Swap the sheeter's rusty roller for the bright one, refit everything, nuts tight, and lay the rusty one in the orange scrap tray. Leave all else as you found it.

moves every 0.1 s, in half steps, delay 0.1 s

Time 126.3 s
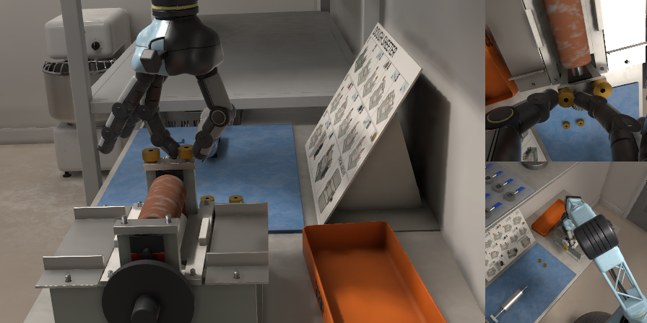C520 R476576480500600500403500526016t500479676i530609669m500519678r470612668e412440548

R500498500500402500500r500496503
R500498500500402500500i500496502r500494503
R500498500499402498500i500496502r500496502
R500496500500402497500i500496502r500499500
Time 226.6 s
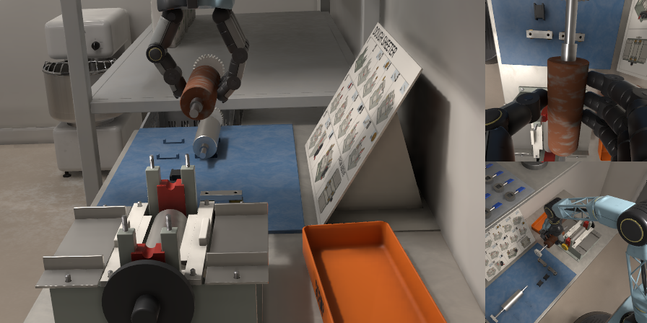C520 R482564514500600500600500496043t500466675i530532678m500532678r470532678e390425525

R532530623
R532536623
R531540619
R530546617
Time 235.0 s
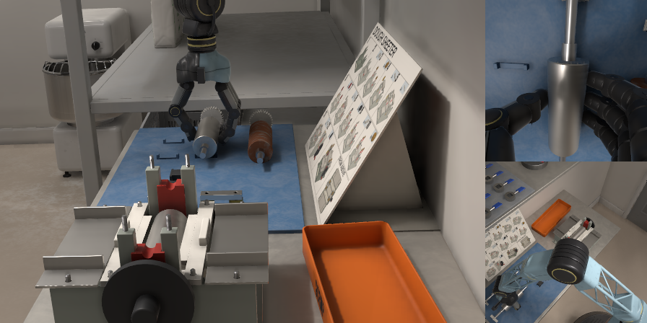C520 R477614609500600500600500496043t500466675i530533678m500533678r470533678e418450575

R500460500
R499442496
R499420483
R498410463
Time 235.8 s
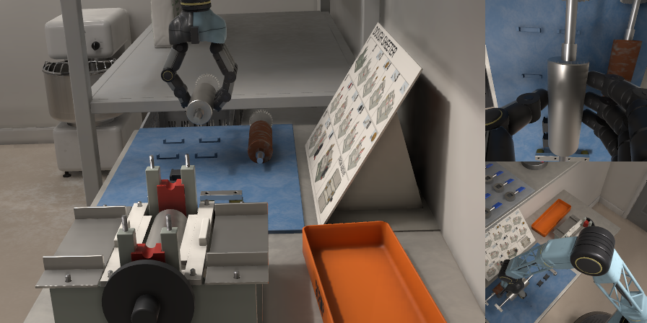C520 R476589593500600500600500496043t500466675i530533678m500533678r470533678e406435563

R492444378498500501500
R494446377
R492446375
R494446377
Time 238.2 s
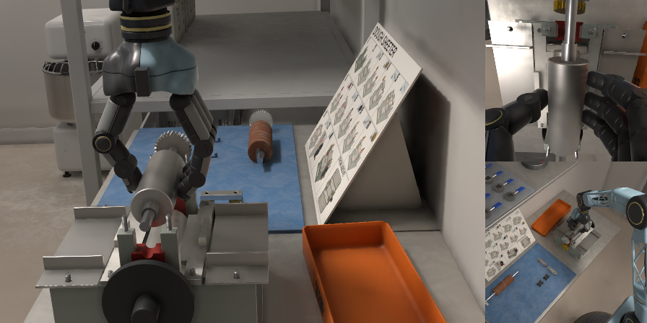C520 R469581459500600501600500496043t500466675i530533678m500533678r470533678e391434499

R500504503
hold
hold
hold
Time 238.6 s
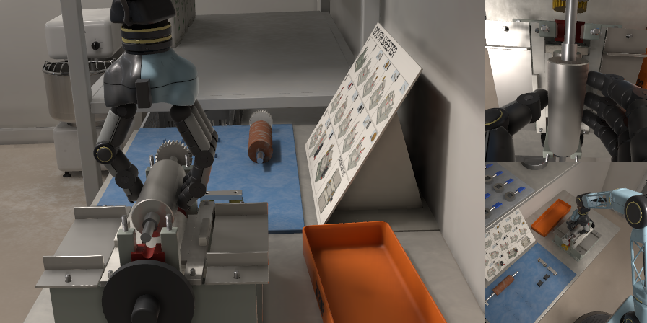C520 R469583459500600500600500496043t500466675i530533678m500533678r470533678e393436498

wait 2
R500502500
R499510498
R499512498e504508489
R497506500e501506492
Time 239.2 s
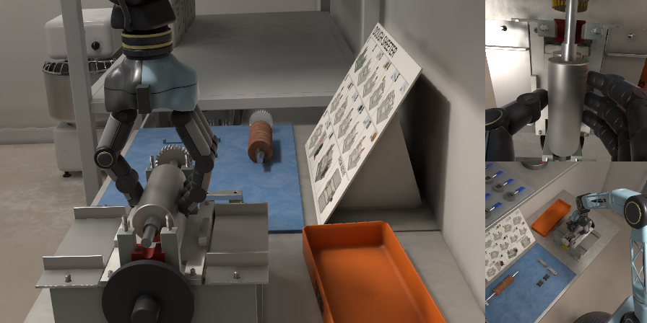C520 R469585459500600500600500496043t500466675i530533678m500533678r470533678e394436498

R498500501e500502497
R498500501e502502499
R500500500
R498502501
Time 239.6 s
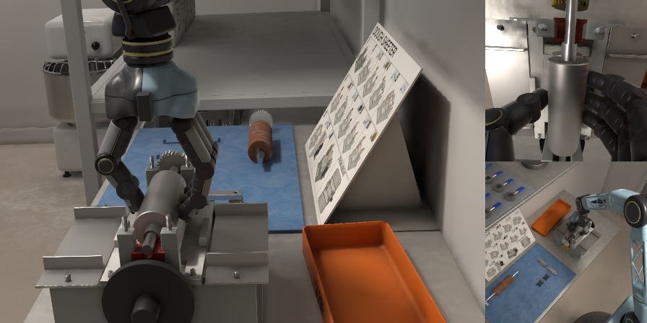C520 R469587459500600500600500496043t500466675i530533678m500533678r470533678e394437496

R498500501
R498500501
hold
R500494500
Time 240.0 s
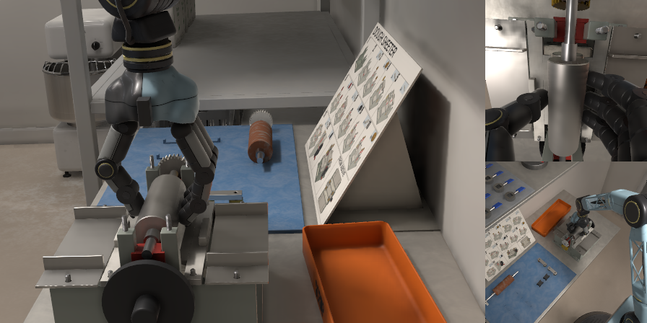C520 R469589459500600500600500496043t500466675i530533678m500533678r470533678e395438496

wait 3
Rt500526491m500484496r500484496
R500500500t500513496i500492498m500492498r500492498
Rt500499500i500500501m500500501r500500501
R498498501i500501500m500501500r500501500
Ri500501500m500501500
Rt500500499i500501499m500501499r500501499
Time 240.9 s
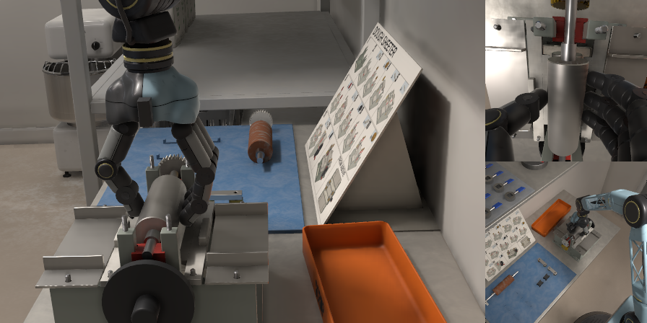C520 R469588459500600500600500496047t500464676i530534678m500534678r470534679e395438496

Rt500499500i500501500m500501500r500501500
Rt500495500i500505500m500505500r500506500
Rt500491500i500508500m500508500r500508500
Ri500507500m500507500
Rt500495500r500504500
hold
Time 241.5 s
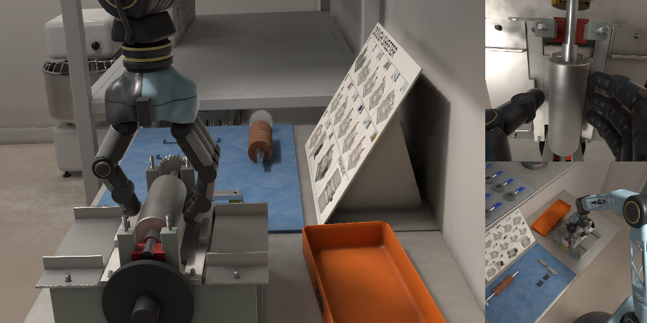C520 R469588459500600500600500496060t500457675i530541678m500541678r470541678e395438496

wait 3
R500498500
R500488500
R500474500
R500456500
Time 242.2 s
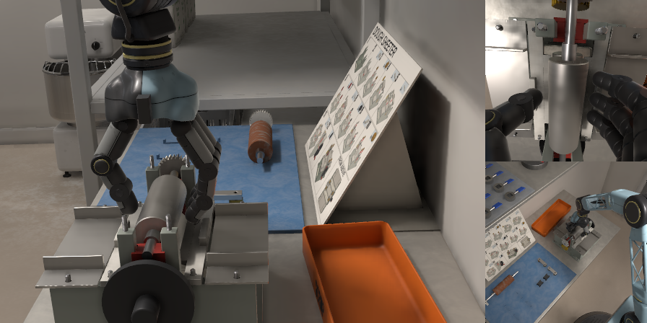C520 R469587459500600500600500496063t500456675i530542678m500542678r470542678e394438496

R500444500
R500446500
R498458501
R500478500
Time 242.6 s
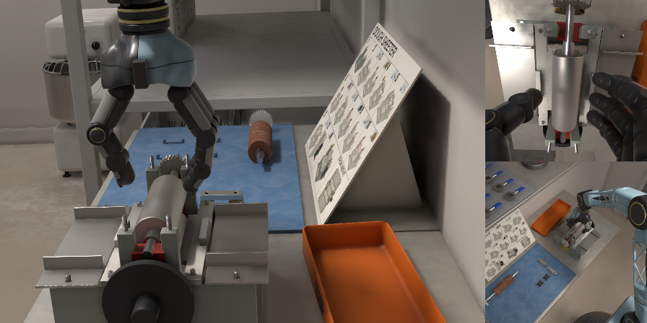C520 R469576459500600500600500496063t500456675i530542678m500542678r470542678e390433499

R500492500
hold
hold
Rt500497502i500505501m500503501r500505501
Rt500485504i500519502m500514503r500519501
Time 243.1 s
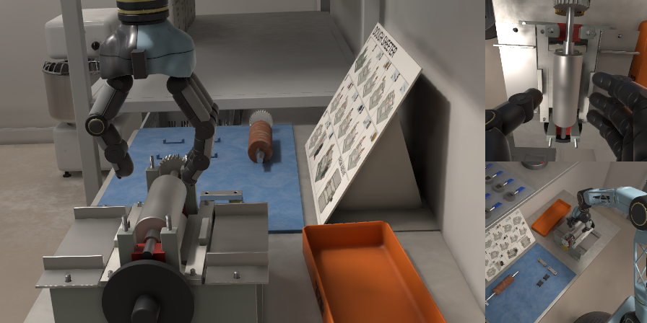C520 R469575459500600500600500496063t500456675i530543678m500542678r470542678e389432500

Rt500469504i500552496m500531503r500554495
Rt500459500i500561490m500541500r500561490
Ri500560479m500535497r500560479
Rt500480497i500532484r500531484
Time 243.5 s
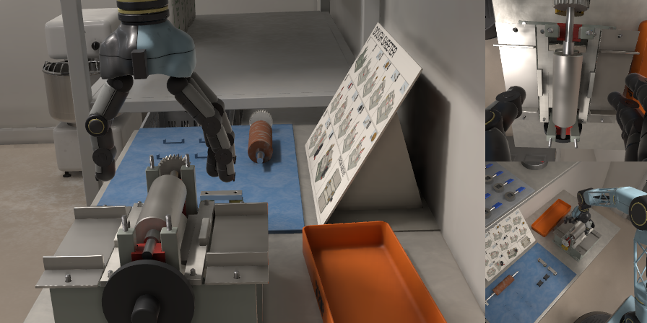C520 R469575459500600500600500496129t500424680i530597675m500577681r470597674e389432500

Rt500488497i500516489r500516489
Ri500509492r500509493
hold
R500494500
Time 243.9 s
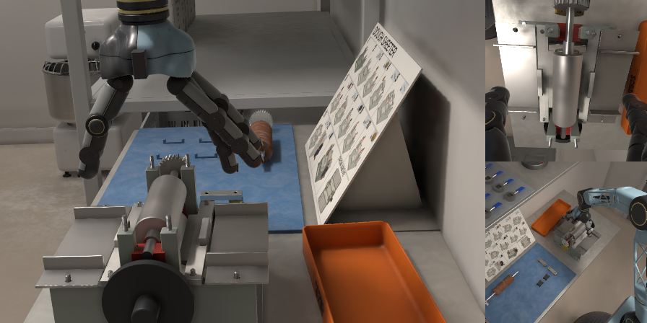C520 R469575459500600500600500496152t500409676i530621659m500590678r470623659e389432500

R500484500
R501470504t500503500i500501500m500497500
R499456511t500507500m500493500
R498456535t500510500m500490500
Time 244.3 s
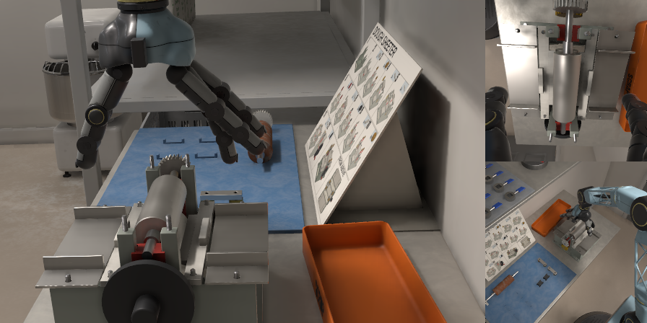C520 R469570459500600500600500496152t500409676i530626656m500588679r470625657e388431501

R496468565t500511499m500490499
R495484596t500510499m500490499
R495494612t500508499m500490499
R494498620t500507500m500489500
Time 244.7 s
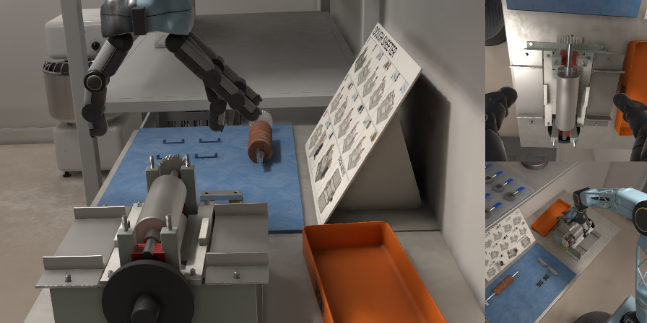C520 R468565475501600500600499496130t500422676i530625657m500575678r470625657e383425508

R492500622501498502500t500506500m500489500
R495500622t500507500m500489500
R495504622t500507500m500489500
R495510622t500508500m500488500
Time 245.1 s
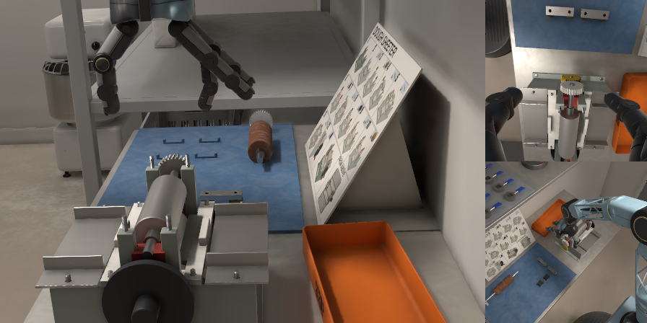C520 R467565500500600500600500496110t500429676i530625657m500562678r470625657e381420520

R494518620t500508500m500488500
R494530617500498500500t500509500m500488500
R495542612t500509500m500488500
R494556607t500509500m500488500
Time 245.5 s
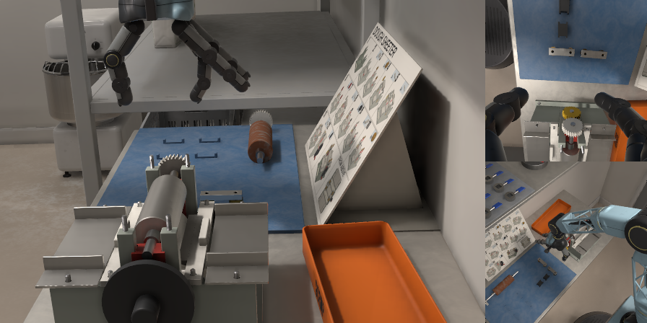C520 R465570525500600499600500497087t500437676i530625657m500548678r470625657e382419530

R496566601t500509500m500488500
R497576595t500509500m500488500
R499582588503498500500t500509500m500489500
R499586578t500510500m500495500
